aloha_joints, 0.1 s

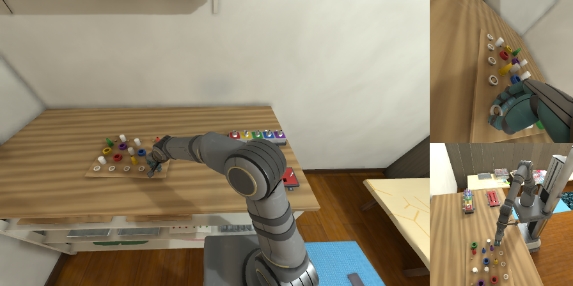R joints -28 28 21 96 -13 21 3, 421 391 26, 0 0 -100, 63 78 0, 15, tips 14 26 104, 21 54 105, 4 54 105. Torso joints 450. Base. Camera 20 158 584, 70 -2 -72, -3 -100 0
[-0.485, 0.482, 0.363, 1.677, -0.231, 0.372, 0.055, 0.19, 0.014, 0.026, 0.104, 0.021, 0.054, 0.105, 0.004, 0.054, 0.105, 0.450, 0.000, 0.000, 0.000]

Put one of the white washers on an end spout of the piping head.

[-0.380, 0.428, 0.412, 1.768, -0.185, 0.344, -0.020, 0.00, 0.015, 0.047, 0.095, 0.019, 0.042, 0.102, 0.004, 0.043, 0.101, 0.450, 0.000, 0.000, 0.000]
